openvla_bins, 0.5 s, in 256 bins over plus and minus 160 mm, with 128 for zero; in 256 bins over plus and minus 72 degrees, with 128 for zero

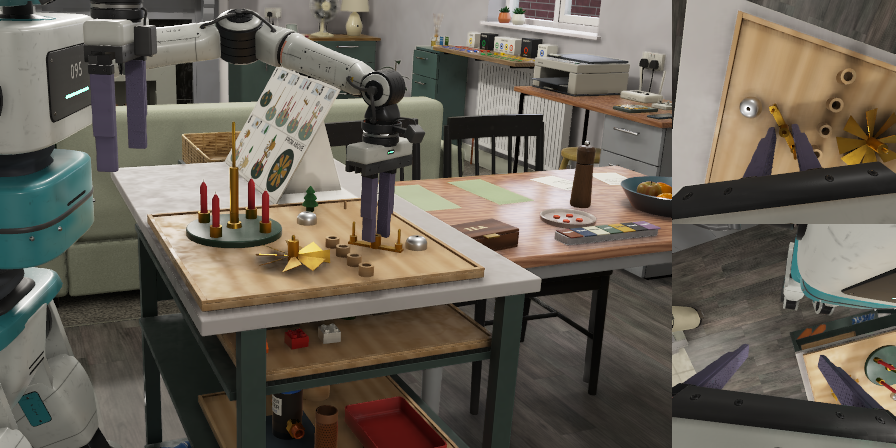R -275 -96 1088, -3 96 29, 4 -29 96, 128. L 72 15 1513, -3 95 30, -68 20 -71, 30. Camera 1357, 3 -96 -29

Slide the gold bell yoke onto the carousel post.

128 128 128 128 128 128 255 128 134 130 128 128 127 26
